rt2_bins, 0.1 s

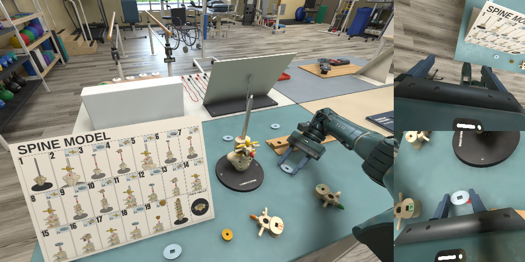R 431 -474 18, -19 66 -73, 96 27 0, 45. L 361 298 380, 0 0 -100, 0 -100 0, 110. Base. Head -18 38. Camera 111 -27 525, 75 -24 -62, -31 -95 0

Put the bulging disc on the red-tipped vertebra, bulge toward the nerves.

0 128 128 133 128 128 127 181 128 128 128 128 128 128 0 128 128 128 128 128
